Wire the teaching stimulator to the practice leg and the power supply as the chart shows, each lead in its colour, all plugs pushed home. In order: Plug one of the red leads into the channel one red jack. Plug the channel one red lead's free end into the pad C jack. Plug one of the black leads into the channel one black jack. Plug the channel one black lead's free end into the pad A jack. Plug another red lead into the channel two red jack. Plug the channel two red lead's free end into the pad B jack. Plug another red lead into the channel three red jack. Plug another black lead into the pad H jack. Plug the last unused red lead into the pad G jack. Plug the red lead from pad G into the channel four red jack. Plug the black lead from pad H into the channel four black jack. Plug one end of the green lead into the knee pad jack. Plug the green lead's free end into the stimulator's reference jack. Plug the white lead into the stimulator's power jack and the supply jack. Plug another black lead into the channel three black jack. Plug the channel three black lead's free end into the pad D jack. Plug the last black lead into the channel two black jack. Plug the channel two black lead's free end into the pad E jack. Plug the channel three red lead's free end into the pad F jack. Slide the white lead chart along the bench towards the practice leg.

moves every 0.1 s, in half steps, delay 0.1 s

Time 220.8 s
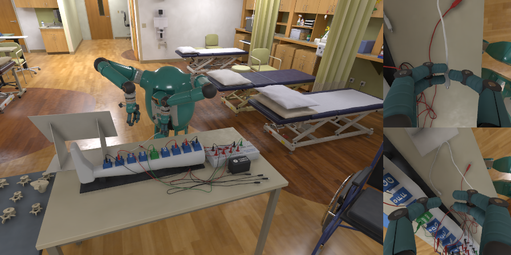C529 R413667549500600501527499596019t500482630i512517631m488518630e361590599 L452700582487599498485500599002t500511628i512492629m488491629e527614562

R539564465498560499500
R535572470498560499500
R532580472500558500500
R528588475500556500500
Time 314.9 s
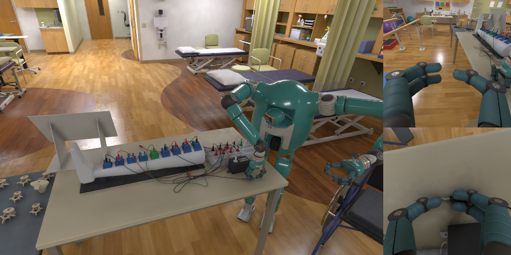C529 R596728501500600500403500477018t500482629i512517631m488516631e554624543 L653666438407528476475500597019t500519630i512483630m488483630e757612494

R499470497500514500500m500502501
R495460496500528500500m500501500
R493460495500546500500m500500499
R493470497500558500500m500499499
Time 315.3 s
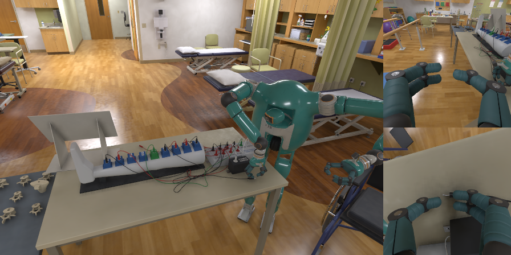C529 R595723500500600500401500489019t500482629i512517631m488518632e554620544 L653666437407528476475500597019t500519630i512483630m488483630e757612494

R493478497500564500500
R491482496503564499500
R488484497503564499500e501482503
R488486497500566500500
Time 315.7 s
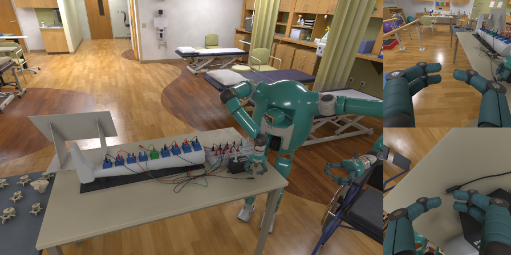C529 R594717499500600500406500534019t500482629i512518631m488517631e552616545 L653666437407528476475500597019t500519630i512483630m488483630e757612494

R490488498500566500500
R489490500502566501500
R487490499502566501500
R489490500500564500500
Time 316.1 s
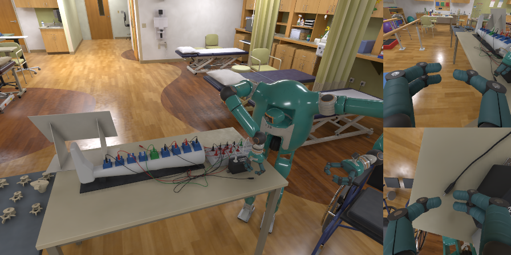C529 R591715499500600500434500576019t500482629i512518631m488517631e553612546 L653666438407528476475500597019t500519630i512483630m488483630e757612494

R488492501500560500500
R490492502502552501500
R493494501500540500500
R496498498500524500500
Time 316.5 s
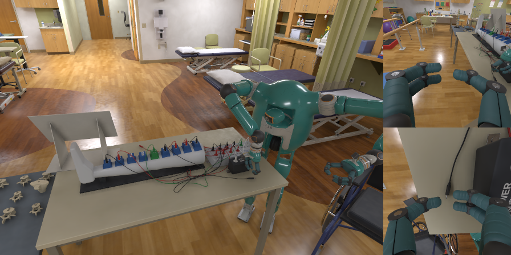C529 R589713499500600500474500597019t500482629i512518631m488517631e552610547 L653666438407528476475500597019t500519630i512483630m488483630e757612494

R498500499
hold
R500500500500500500500
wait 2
R501520503500502500500e505508493
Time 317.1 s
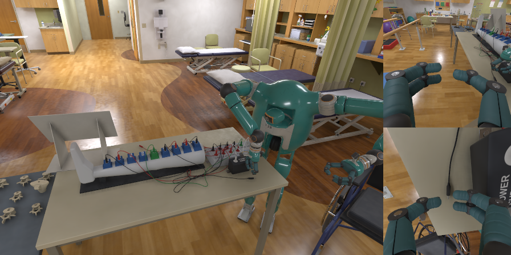C529 R588712499500600500485500599019t500482629i512518631m488517631e552609547 L653666438407528476475500597019t500519630i512483630m488483630e757612494

R500552504500508500500e511528485
R500570504500510500500e510542482
R501564503500512500500e508542486
R499552506e507534490
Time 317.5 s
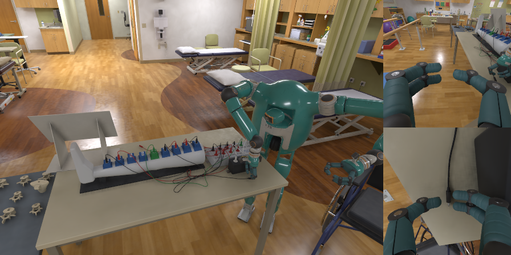C529 R588723499500600500490500600019t500482629i512517631m488517631e554614545 L653666437407528476475500597019t500519630i512483630m488483630e757612494

R499538506500504500500e504524495
R498524505e501514498
hold
hold
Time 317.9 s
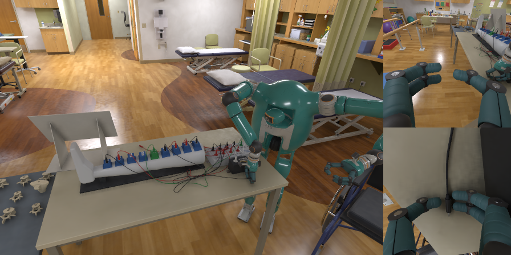C529 R588729500500600500494500600018t500482629i512516630m488517630e555620543 L653666438407528476475500597019t500519630i512483630m488483630e757612494

hold
Ri500500501
Rt500504500i500496500m500495500
R498504505
R498502504t500504501i500496501
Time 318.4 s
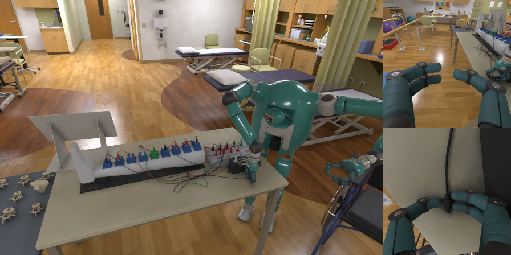C529 R588729500500600501494499600014t500484629i512514630m488515630e555620543 L653666438407528476475500597019t500519630i512483630m488483630e757613494

R499500502t500503501i500496501m500496501
Rt500503501i500496501m500496501
Rt500503500i500495500m500495500
Rt500500499i500499500m500499500
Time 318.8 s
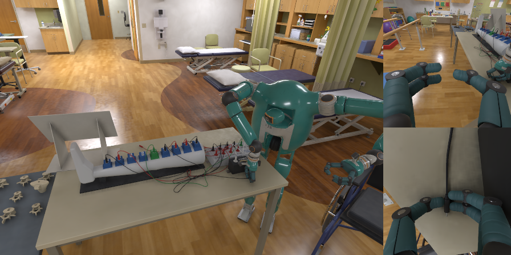C529 R588729500500600500494500600006t500487630i512510631m488511631e555620543 L653666438407528476475500597019t500519630i512483630m488483630e757613494

Rt500507495i500495496m500494496
Rt500515491i500488493m500488493
R498500499t500518488i500485491m500485491
hold
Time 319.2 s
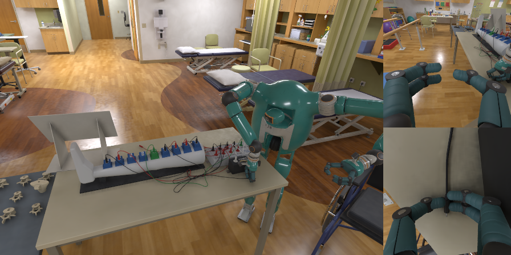C529 R588729500500600500494500600003t500489628i512508630m488509630e555620543 L653666437407528476475500597019t500519630i512483630m488483630e757613494

Rm500485491
R500500500t500517488
hold
R500500500
R499486497
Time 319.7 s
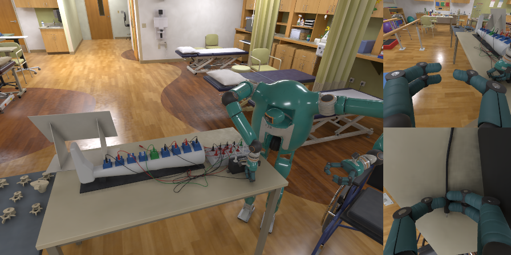C529 R588729500500600500494500600002t500489629i512507630m488509630e555619543 L653666438407528476475500597019t500519630i512483630m488483630e757612494

R500462491500498500500
R495436482498494504500
R487414475497490507500
R477402468495482511500
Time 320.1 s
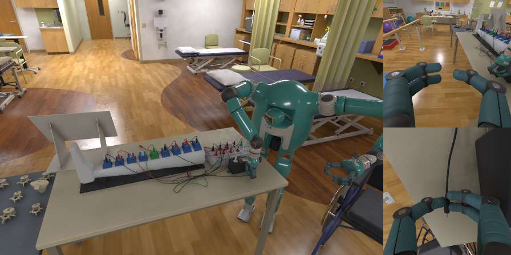C529 R587719497498600499490501600002t500489629i512508630m488509630e554614544 L653666437407528476475500597019t500519630i512483630m488483630e757612494

R464398462494476515500
R455402458493472516500
R448406455493468521500
R442410453492468523500e509450515
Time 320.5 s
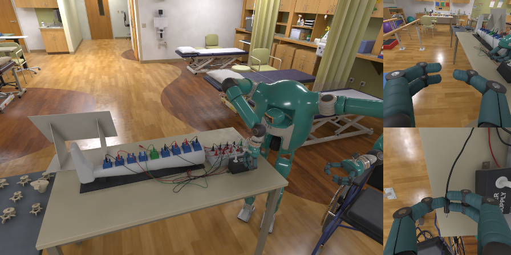C529 R579697489488599493472504596002t500489629i512508630m488509630e554602548 L653666438407528476475500597019t500519630i512483630m488483630e757612494

R438412451490472524500
R437414450491478525500
R433416449491484526500
R432418446489490526500
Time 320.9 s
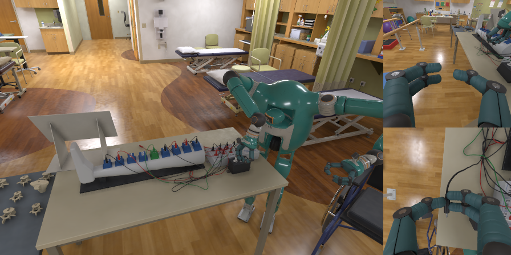C529 R565677478472594483453502588002t500489629i512508630m488509630e555592551 L653666438407528476475500597019t500519630i512483630m488483630e757613494

R432418446490496524500
R431418444490502524500
R429422443489506526500
R433424444490508524500
